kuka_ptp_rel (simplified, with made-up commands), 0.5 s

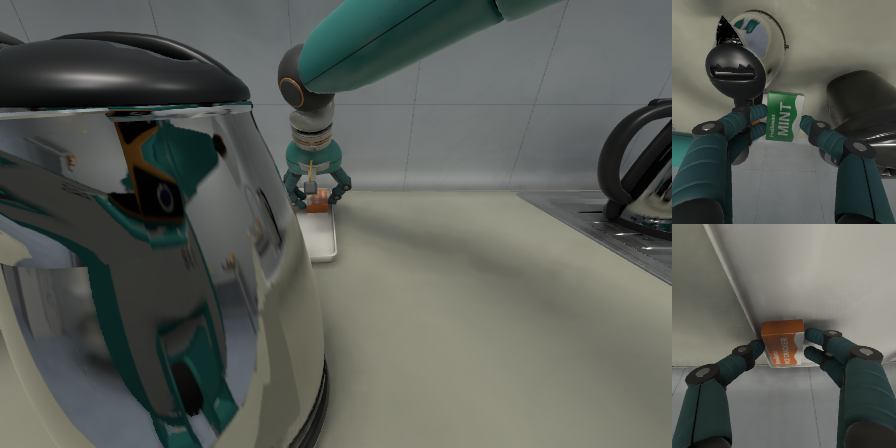R joints 96 8 -101 37 84 -51 -34, 673 37 26, 51 1 -86, -4 100 0, 43, tips 0 -30 144, 12 31 146, -12 30 146. L joints 140 78 -96 133 114 -78 -11, 324 164 310, 32 0 -95, 0 100 0, 33, tips 0 25 145, 12 -25 146, -12 -26 146. Torso joints 489. Base. Head 0 27. Camera 199 0 216, 89 0 -46, 0 -100 0

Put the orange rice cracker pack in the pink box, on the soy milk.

R: PTP_REL {A1 -0.45, A2 -0.60, A3 0.40, A4 -1.42, A5 0.37, A6 -0.08, A7 -1.19}
R: GRIP(52.4)
R: SET_thumb({thumb_x 0.0, thumb_y -2.6, thumb_z 0.7})
L: PTP_REL {A1 0.03, A2 -0.02, A3 0.02, A4 -0.10, A5 0.00, A6 -0.04, A7 -0.05}
L: GRIP(18.2)
